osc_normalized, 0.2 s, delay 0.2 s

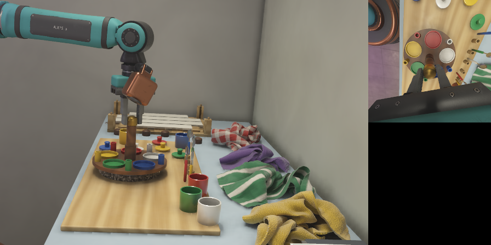R 674 -118 162, 0 0 -100, 89 46 0, 32. Camera 797 -1296 428, 2 98 -22, 100 0 7

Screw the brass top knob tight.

[0.000, 0.000, 0.000, 0.000, 0.001, -0.013, 0.46]
